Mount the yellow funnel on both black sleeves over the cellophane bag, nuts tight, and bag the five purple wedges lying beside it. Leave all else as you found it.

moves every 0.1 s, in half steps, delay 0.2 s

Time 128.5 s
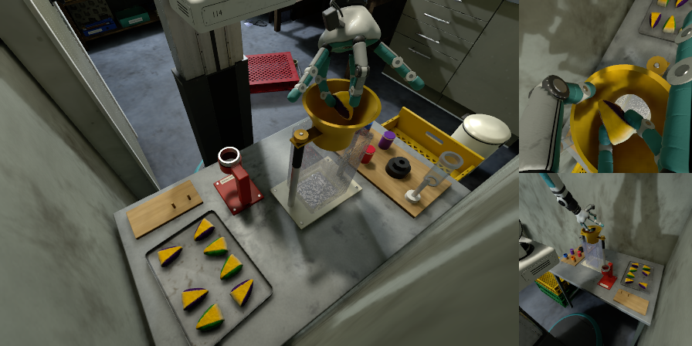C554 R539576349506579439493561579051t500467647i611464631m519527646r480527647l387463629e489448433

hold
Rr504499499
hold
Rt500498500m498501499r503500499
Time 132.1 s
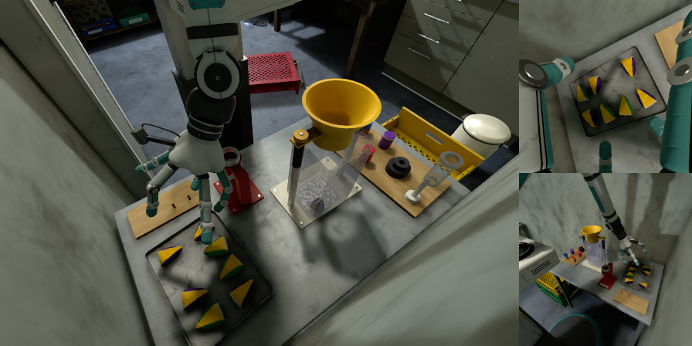C554 R455610310461581457560558555120t500432647i611464631m540555647r460555646l387463629e474472389

R426566468498512508500
R430570470496512508500
R436574472496510508500
R448574478498508506500
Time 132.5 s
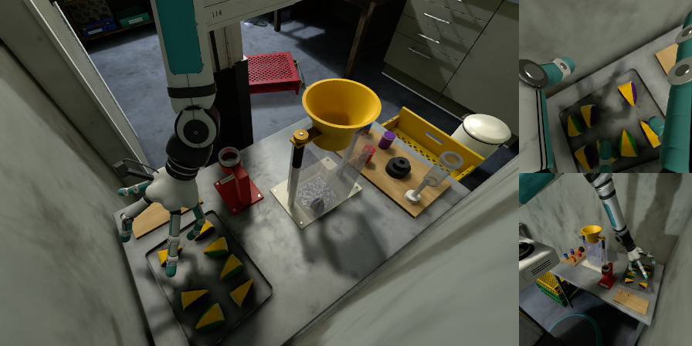C554 R440623303453578460561562550120t500432647i611464631m540555647r460555646l387463629e470483380

R468564486
R486550494498502500500
R496524500
R500504502
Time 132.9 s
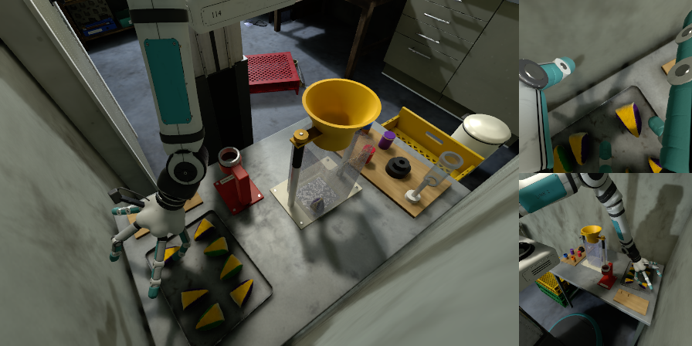C554 R431639299448576462561565546120t500432647i611464631m540555647r460555646l387463629e465499372

hold
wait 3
R502498504
R504498506
hold
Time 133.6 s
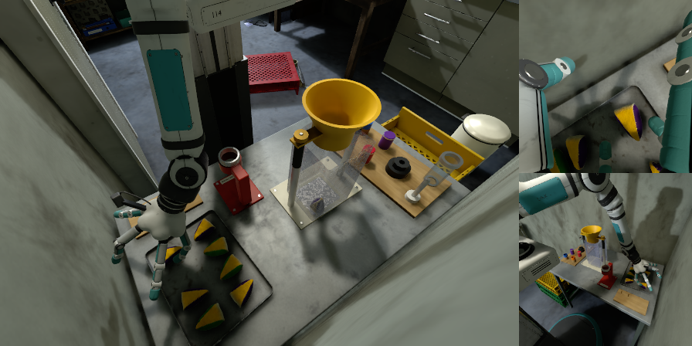C554 R430641299448576461561565545120t500432647i611464631m540555647r460555646l387463629e464503371

hold
R500500500t500501500i502499498r501499500
R498510500t500505500m498497500r503496500
R494522502t500508500m495494500r505494500
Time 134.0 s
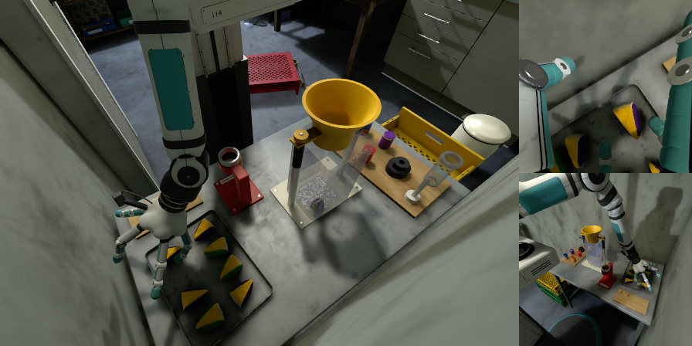C554 R431641299448576461561565545120t500432647i611464631m540555647r460555646l387463629e465502371

R492530502t500510500i501500499m494492500r506492500
R494530500t500508500m493491500r507491500
R496532500t500505500m493491500r507491500
R496530500t500504500m493490500r507491500
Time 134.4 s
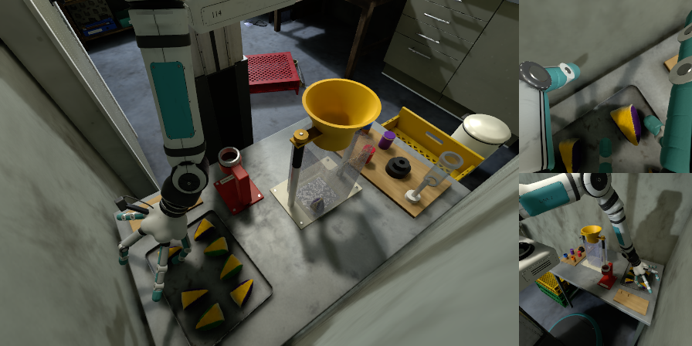C554 R430646299448576461561565545102t500442647i612464630m535549647r465548646l387463629e464506369

R496528500t500506500m493490500r507491500
R496526502t500509500m493490500r507490500
R498516502t500510500m493491500r507490500
R500506502t500511500m493491500r506491500
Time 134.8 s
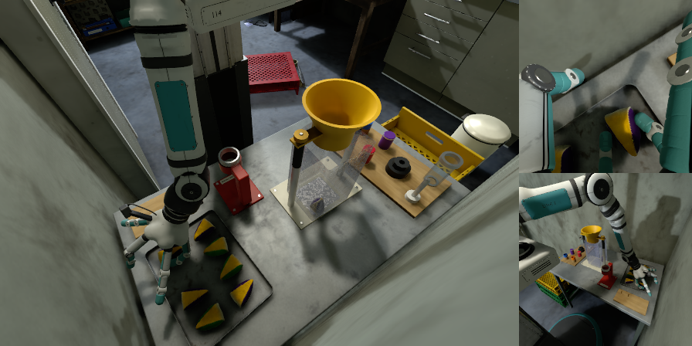C554 R429654298448576461561565545076t500450647i611464631m526536647r474536646l387463629e463514368

R500500500t500511500m497496500r503497500
Rt500505500m498499500
R498500502t500503499i501500499m496497499r504497499l502501501
R500500502t500502500i502499498m498499500r502499500l500501500
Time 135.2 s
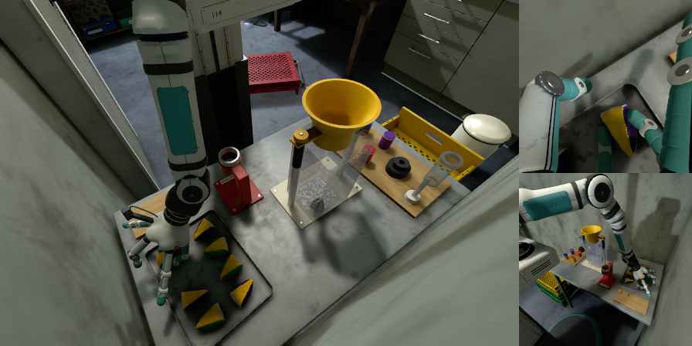C554 R429655298448576461561565545057t500463647i611464631m523529647r478529647l387463629e463515367

R500502502t500501500m498500500r501500500l499500500
Rt500504499i502499498m497498499r502498499l500500501
Rt500501500m498499500r502500500l500499500
R500500502i501500499m498500500l501500500
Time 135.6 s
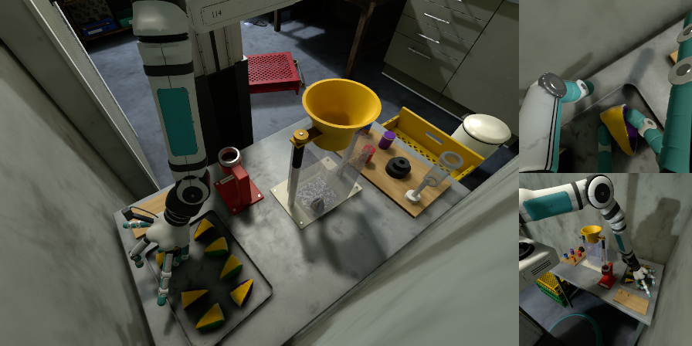C554 R429655298448576461561565545055t500464646i612464630m522527647r478528647l386463629e463516367

Rt500503499i500501500m496498499r503498499l501500501
Rt500501500i501500499m498500500r502500500l499500499
Rt500501500m497499500r502500500l499500500
R498498502t500503499i501499499m496497499r503497499l502501502
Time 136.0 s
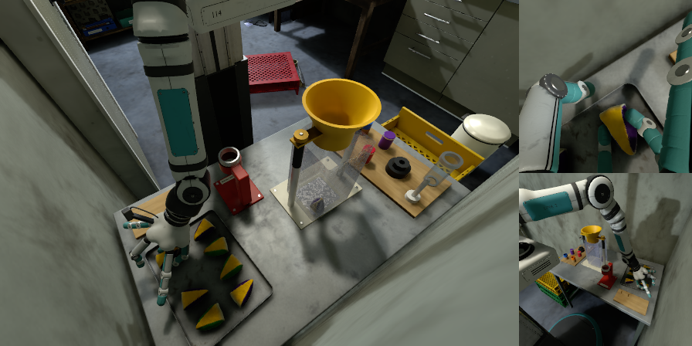C554 R429656298448576461561565545051t500467646i610465632m521526646r479527646l388463630e463516367

R498490502t500500501i503499497m498501500r502500500l500500499
R500478502i503499497m499502500l499500499
R500462502
R500448502m498502500
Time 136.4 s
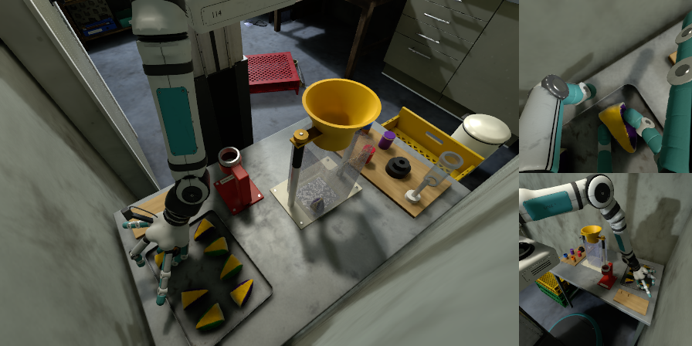C554 R429655298448576461561565545050t500468646i611464631m520525647r479527646l389464630e463515367

R500438502r503500500
R500436502
R500458502r503499500
Rm497500499
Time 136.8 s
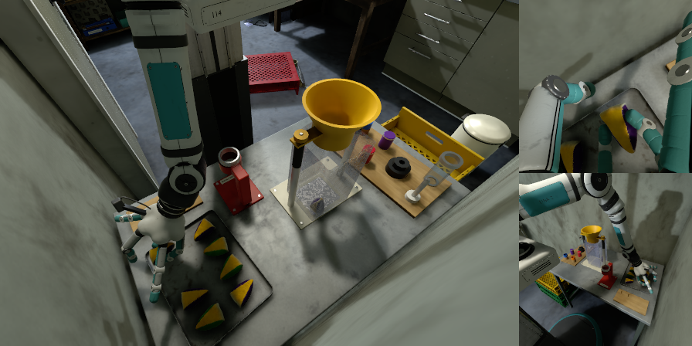C554 R429642298448576461561565545052t500467647i611464631m521528647r479528647l387464629e463504370

hold
Rr503499499
Rm497499499
Rr503498499
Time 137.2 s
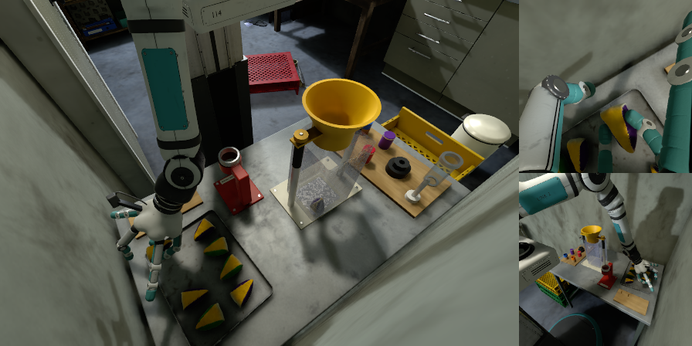C554 R429640298448576461561565545052t500467647i611464631m520528647r480527647l387464629e463502371

Rr503499499
hold
R500496502m497499500
R504478504r503499499
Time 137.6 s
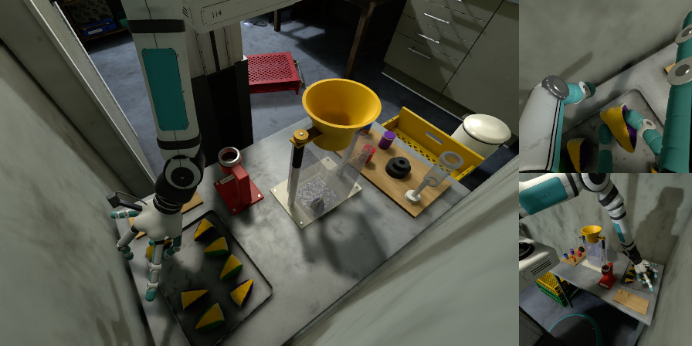C554 R429640298448576461561565545051t500467647i611464631m520527646r480527647l387464629e463502371

R512452508500498500500
R530432516502492500500
R552426528506484500500m497499499r503499499
R568426534506480498500
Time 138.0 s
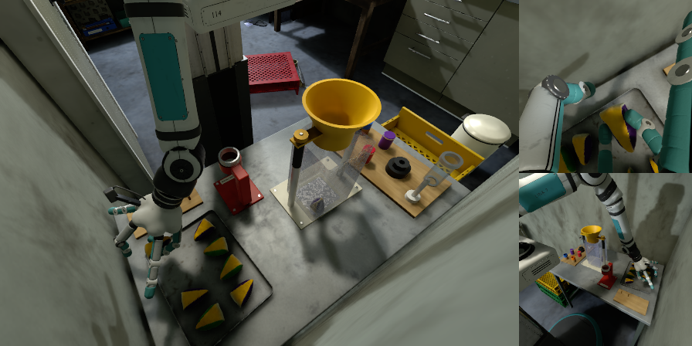C554 R431634299449576461561565546050t500467647i611464631m520527647r480527647l387464629e464498372

R572430538506478498500
R576434538508478498500m497499499
R576434540508478498500r503500499
R576434540506478498500
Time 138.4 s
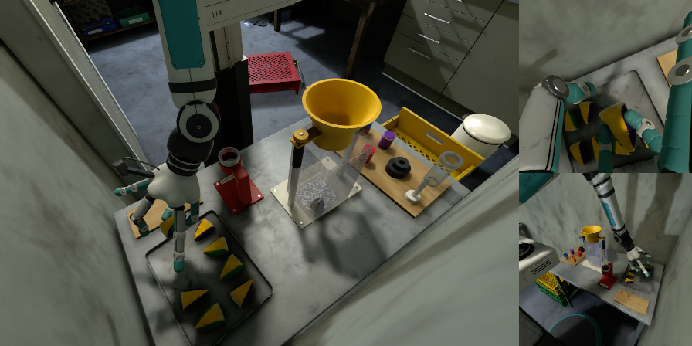C554 R445618306456579457553562558050t500467647i611464631m520527647r481526646l387464629e470481381

R576436540504476498500m497500499
R576436540504476498500
R576436540504478498500r503500500
R576438540502478500500
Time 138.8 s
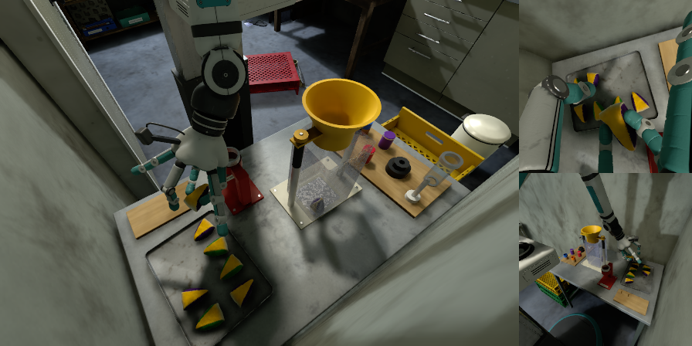C554 R463605314464581453542559569050t500467647i611464631m519526646r481527646l387464629e476467393

R576438540500476500500
R576438540500476498500m498500500
R576436540500478498500
R576438542500478498500r502499500
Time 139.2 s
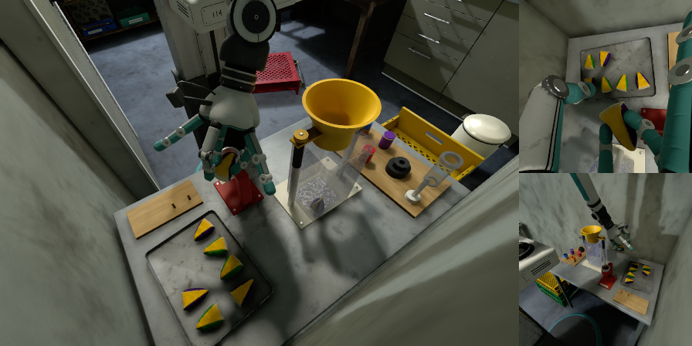C554 R482589324475581447528558576050t500467647i611464631m519527646r481527647l387464629e480454412

R574438542498476498500
R574438540498478498500
R576440540498478498500r502499499
R578444540498478498500
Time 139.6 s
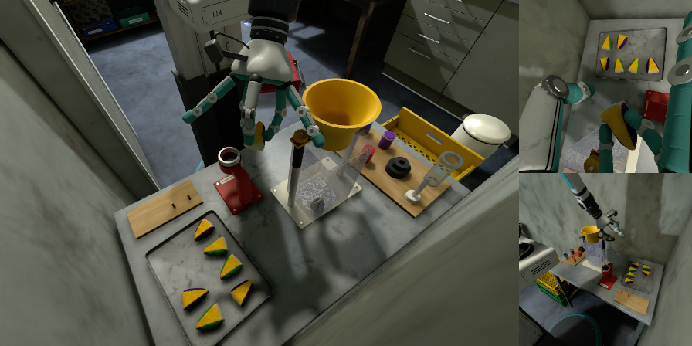C554 R497577332483581443517559579050t500467647i611464631m519527647r481527647l387464629e481448424

R580448542496478498500
R584460542496480496500
R588476544498482496500
R588496540498482496500
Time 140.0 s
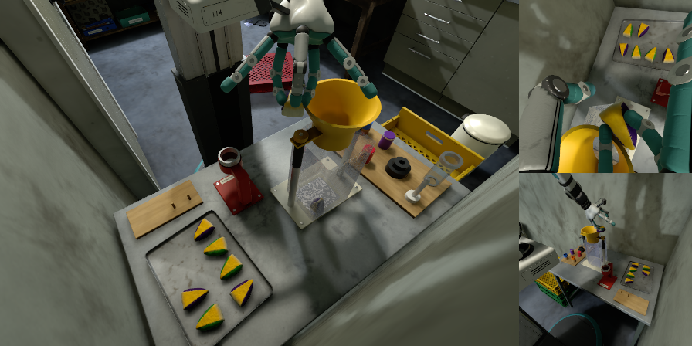C554 R518565342495579439504561579050t500467647i611464631m519527647r481527647l387464629e478444439

R586514536498482496500
R570528526500486498500
R548536512502490500500
R524544500502492500500
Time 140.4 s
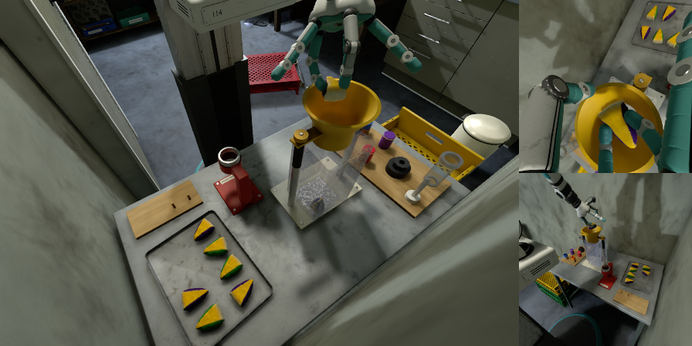C554 R535566349503578438496562578050t500467647i611464631m519527647r481527647l387464629e481444439

R506548492r501500499
R496534492m498499500
R496512496
hold
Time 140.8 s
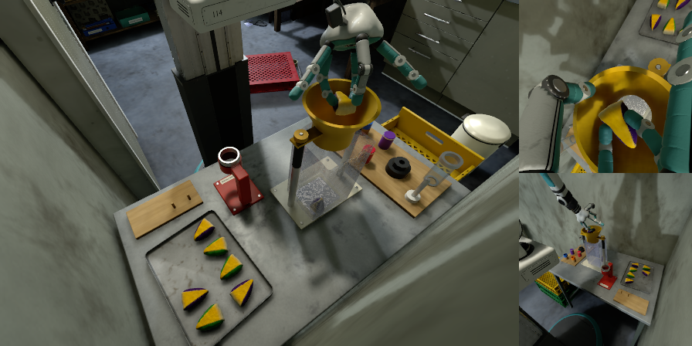C554 R540576348505579439492561579050t500467647i611464631m519527647r481527646l387464629e489447433

hold
hold
hold
R496498500
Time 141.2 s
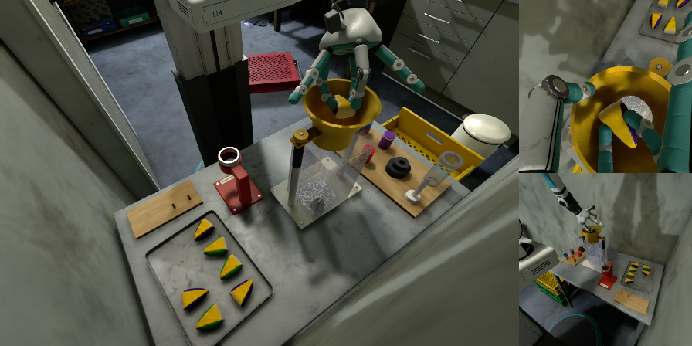C554 R540577348505579439492562578050t500467647i611464631m519527647r480527646l387464629e490448432

R494498498r502499500
Rm499500499
R494498500
hold
hold
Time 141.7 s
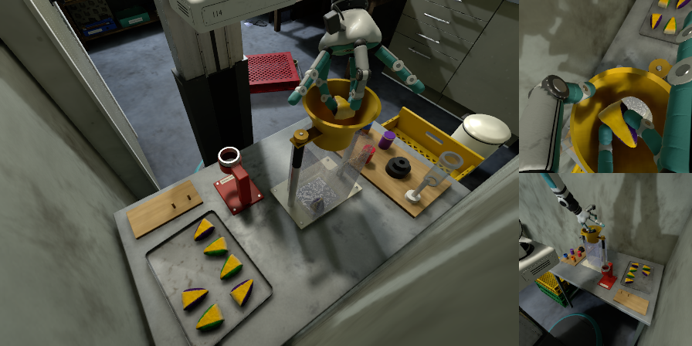C554 R540577348505579439492562578050t500467647i611464631m519527647r480527646l387464629e490448432

hold
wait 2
Rr502500500
hold
hold
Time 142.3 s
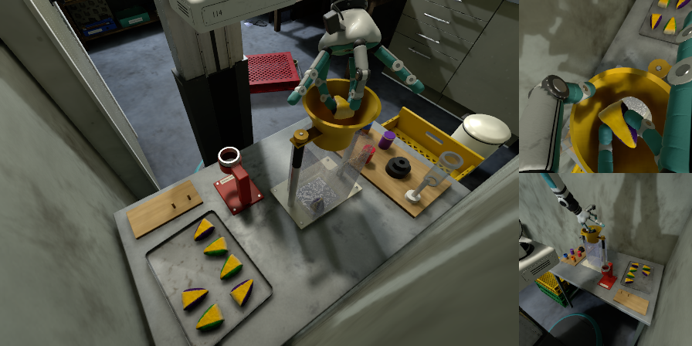C554 R539577348505579439492562578050t500467647i611464631m520527646r480527647l387464629e490448432

hold
hold
hold
Rm498499500
hold
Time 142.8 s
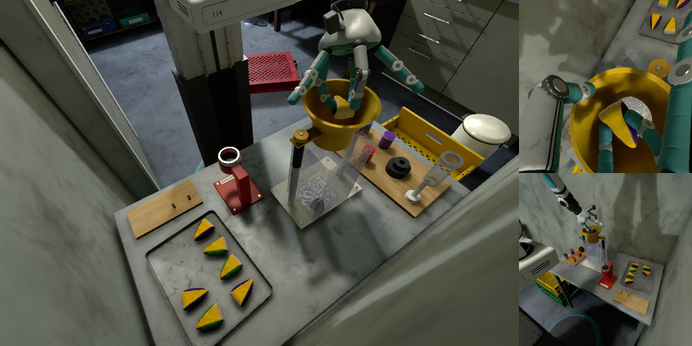C554 R539577348505579439492562578051t500467647i611464631m520527646r480527647l387464629e490448432

hold
hold
Rr502499499
hold
hold
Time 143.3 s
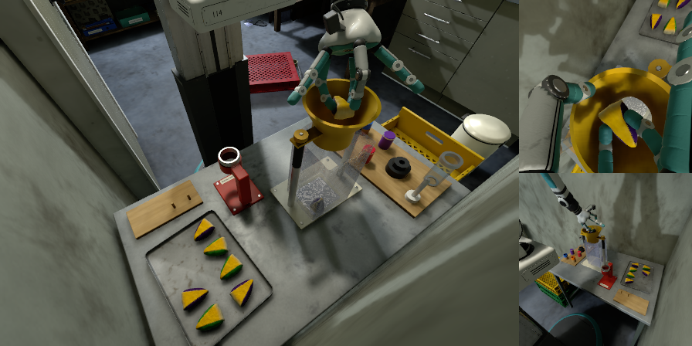C554 R539577348505579439492562578050t500467647i611464631m519527647r480527647l387464629e490448432

hold
hold
hold
hold
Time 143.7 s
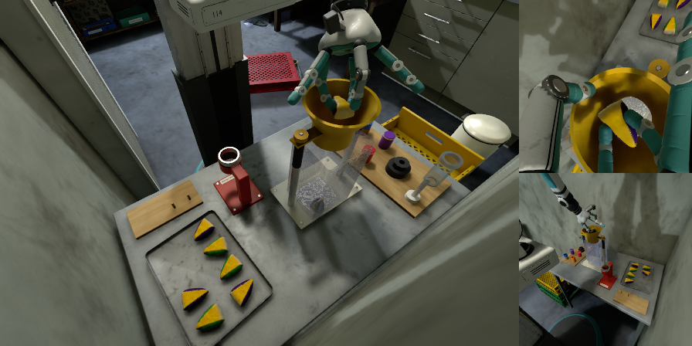C554 R539577348505579439492562578050t500467647i611464631m519527647r481527646l387464629e490448432

hold
Rm499500499
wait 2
Rr502500500
hold
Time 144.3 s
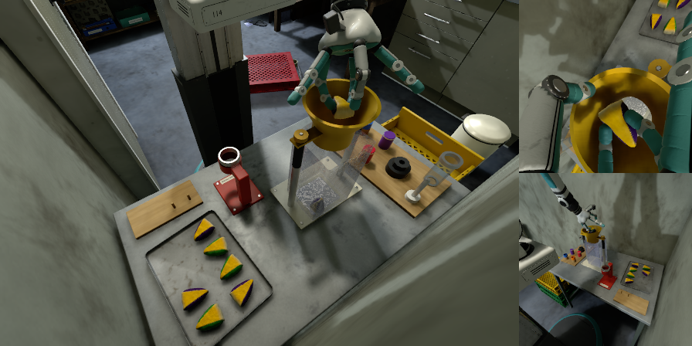C554 R539577348505579439492562578050t500467647i611464631m520527646r481527646l387464629e490448432

hold
Rm498499500
hold
hold
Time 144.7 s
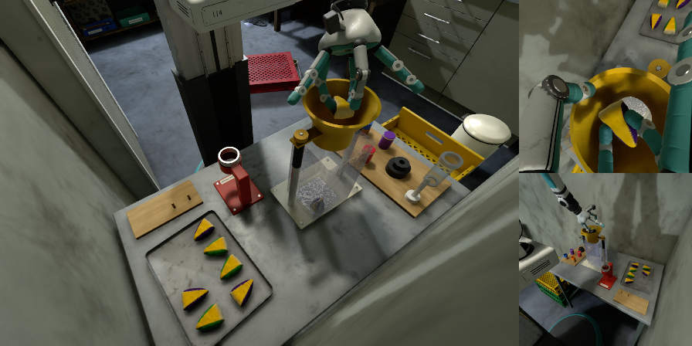C554 R539577348505579439492562578051t500467647i611464631m520527646r481527647l387464629e490448432

Rt500498500m499501500r500501500
R498496500t500495500m502504500r498504500
Rt500492500m505508500r495508500
Rt500490500m507511499r493511499
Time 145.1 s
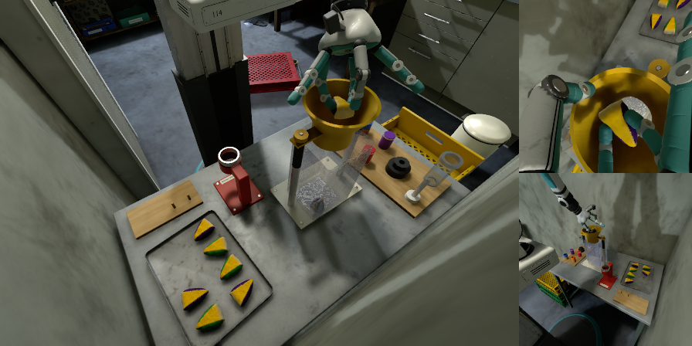C554 R539577348505579439492561578052t500466647i611464631m520527647r480528647l387464629e490448432

R496498502t500489500m508512499r492512499
Rt500489500m507510500r493509500
Rt500489499m506508500r494508500
R496494502t500489499i502499498m506508500r494507500
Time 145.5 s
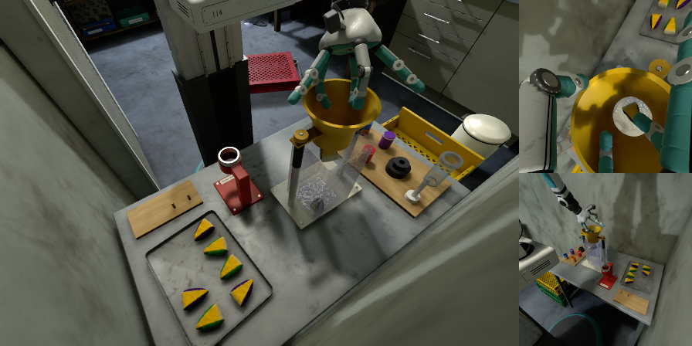C554 R540576348505579439492562578079t500453647i611464631m528539646r472540646l387464629e490448432

R494478506500502498500t500489500m506508500r493508500
R490460508500504496500t500489500m507509500r493509500
R476446500500514492500t500491500m506507500r494508500
R458442488500528486500m504505500
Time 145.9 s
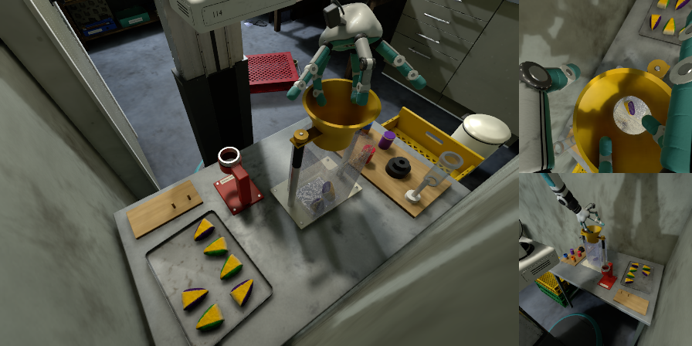C554 R539573349506579439494562578105t500439647i613463629m535549646r465549647l387464629e489447433

R436454472504538482500
R418470462506544480500
R408492456504550478500
R402514454504552478500
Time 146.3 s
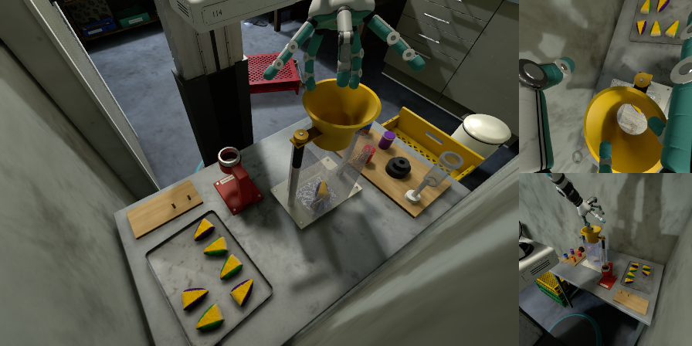C554 R529563345501580439518560578119t500432646i613463629m540555646r460555647l387464629e481444439

R404534456504548482500
R408546460504542486500
R416558466504532494500
R420570470506524502500
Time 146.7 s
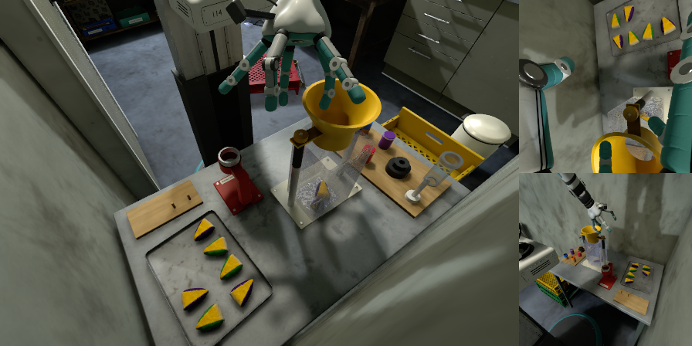C554 R508568335492582444553552567120t500432646i613463629m540555646r460555647l387464629e478445436

R426578474506518508500
R428580476506514510500
R430580478506512510500
R430582480508512512500
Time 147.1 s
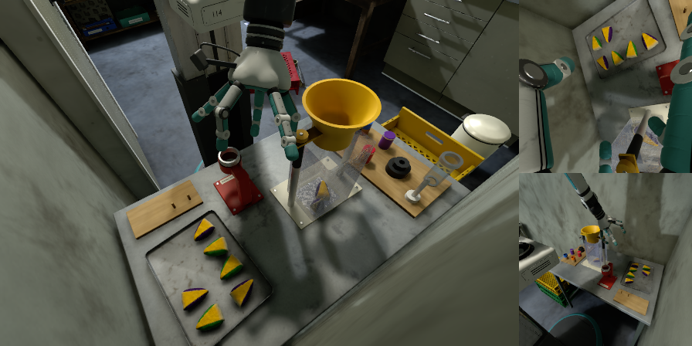C554 R491584329481584450563550559120t500432646i613463629m540555646r460555647l387464629e480449421

R432582480506512512500
R432582480504512510500
R432582482504510510500
R430584482504510510500
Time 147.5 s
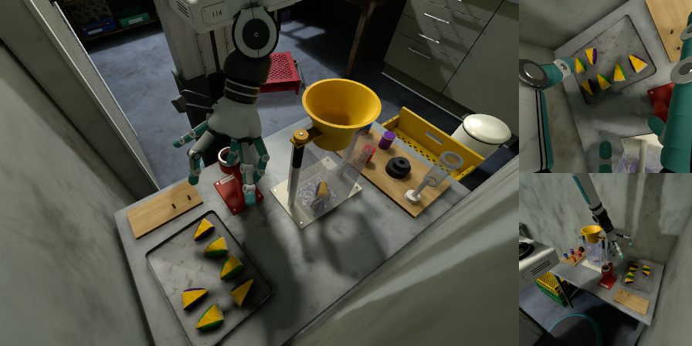C554 R476602324470585457565552556120t500432646i613463629m540555646r460555647l387464629e481460404

R432584482502510510500
R434584482502510510500
R440586484502508510500
R450588486502506508500
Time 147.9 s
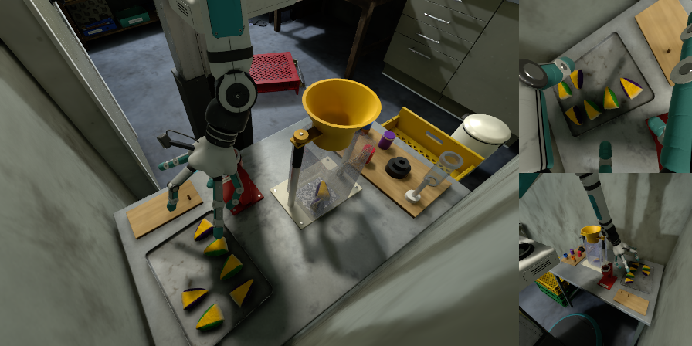C554 R461621320461584462565555553120t500432646i613463629m540555646r460555647l387464629e479474388

R466578490500504506500
R484560494
R494532500
R498508502
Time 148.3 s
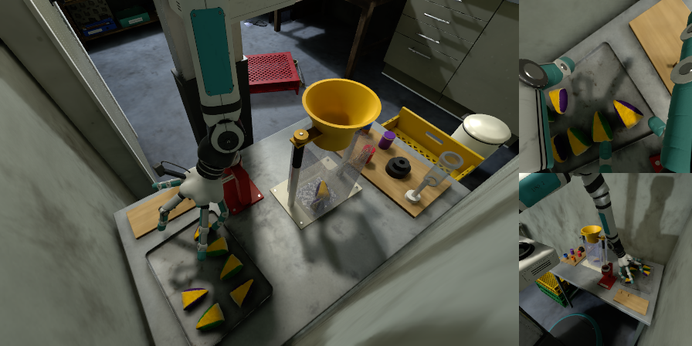C554 R452639317455582465564557551120t500432646i613463629m540555646r460555647l387464629e476491376

hold
hold
hold
hold
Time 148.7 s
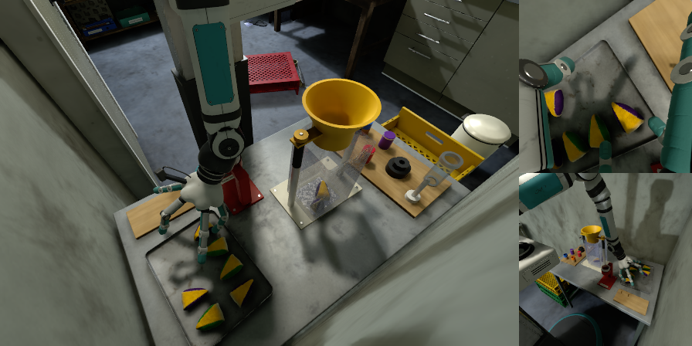C554 R451641316455582464564558551120t500432646i613463629m540555646r460555647l387464629e476495374

R502498504
hold
hold
R500498502
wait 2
R498508502t500507500m498497500r502497500
R498520502t500510500m496494500r504494500
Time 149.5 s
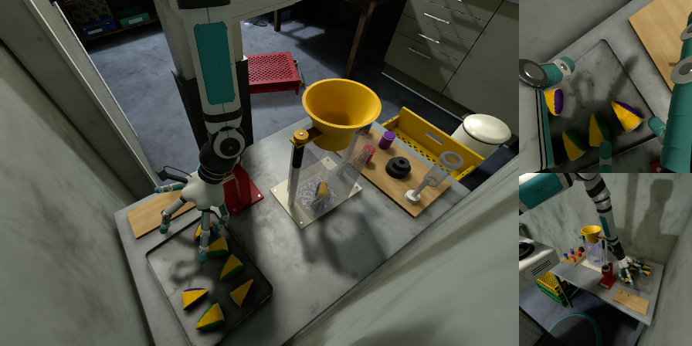C554 R452641317455582464564558551120t500432646i613463629m540555646r460555647l387464629e476494374

R498526502t500512500m494492500r506492500
R498524502m493491500r507491500
R496524500m493491500r507491500
R496524500t500504500m493490500r507491500
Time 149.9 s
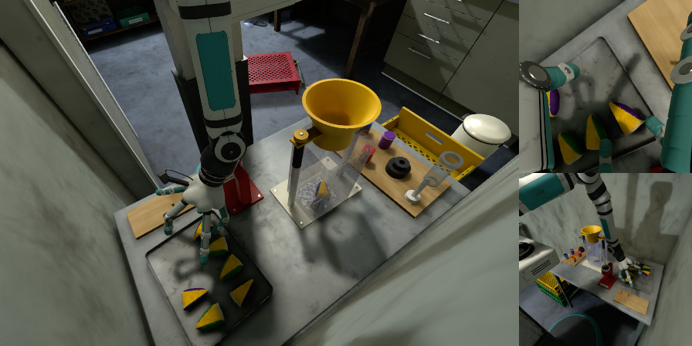C554 R452645317455582464564558551105t500442646i613463629m536550646r464550646l387464629e476498373

R498524502t500506500m493490500r507490500
R498522500t500509500m493490500r507490500
R498522498t500510500m493491500r507490500
R496522500t500511500m494491500r506491500
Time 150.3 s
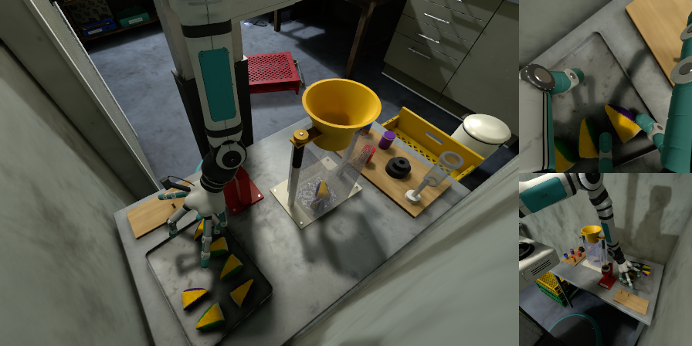C554 R451651316455582464564558550079t500449647i613463629m527537647r473537647l387464629e476504371

R498514500t500511500m497496500r503496500
R498508502t500505500m497497500r503497500
Rt500505500
R500502502t500502499i499500500l501500501
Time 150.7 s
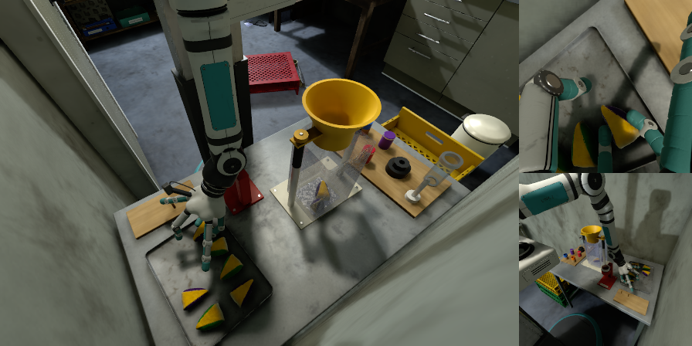C554 R451655316455582465564558551057t500462647i613463629m522528646r478528647l387464629e476507370

Rt500506498i498501502m496496498r504496498l504501503
R500502502t500499500i500500499m499501500r501500500l500499500
R498502502t500502500i502500498m498499500r502499500l500499500
Rt500504499i499500500m497497499r504497499l504501503
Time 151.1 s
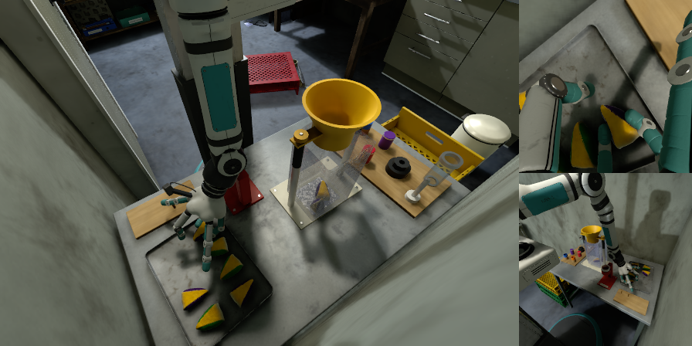C554 R451656316455582464564558551050t500467646i611464631m520526646r480526646l388464630e476508370

Rt500508498i496501503m495495498r505495498l506502505
Rt500498501i504499496m499501501r501501501l498500498
Ri505498496m501504502r499505502
Rt500495502i506498495m501505502r499506502
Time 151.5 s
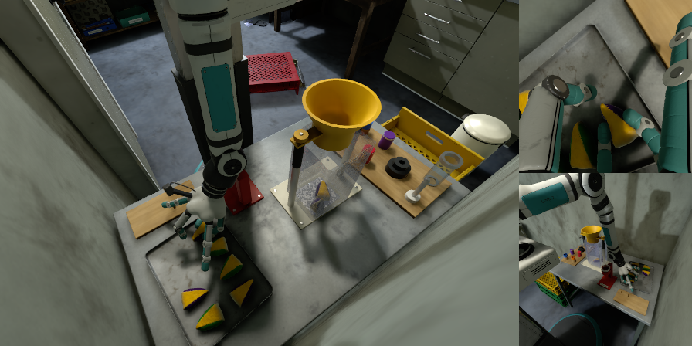C554 R451656316455582464564558551041t500472644i604466637m519523645r482522645l392465634e476508369

R500492502m500504501r500505501
R500480502i504499496r501504500
R500464502m499503500
R498450502r501502500
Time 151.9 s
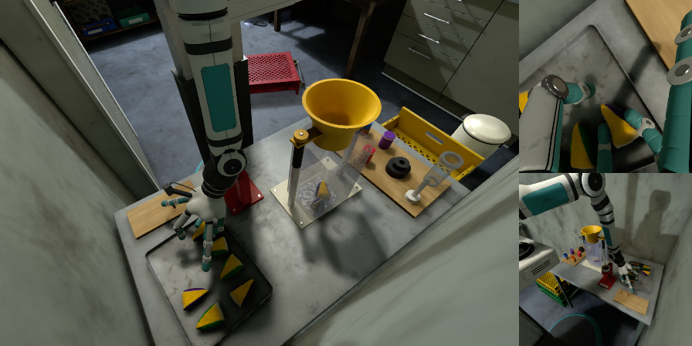C554 R451655316455582464564558551051t500467647i610464632m521527647r479527647l388463629e476506370

R498438500i504499497
R500436502m498499499
R500458502i502499498r502499500
Rm498498499
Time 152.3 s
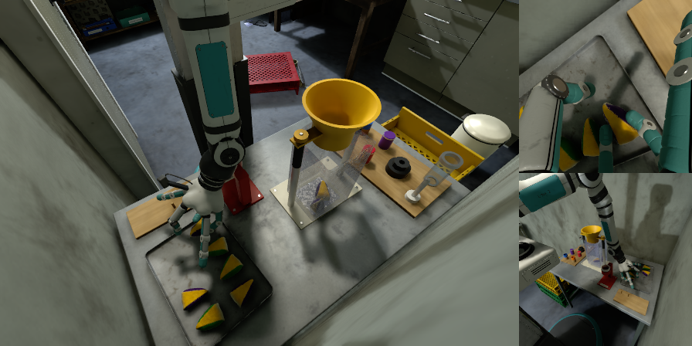C554 R451646316455582464564558551054t500467647i611464631m521529647r480529647l387463629e475499372

Rr502498499
Rm498498499r502498499
Rr502498499
Rm498498499r502498499
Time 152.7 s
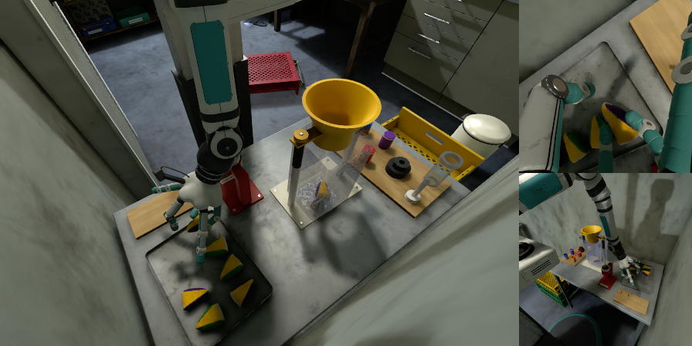C554 R451641316455582464564558551053t500467647i613463629m520528647r480529647l387463629e475494374

hold
hold
R506470504500498500500m498499500
R514440508502494498500
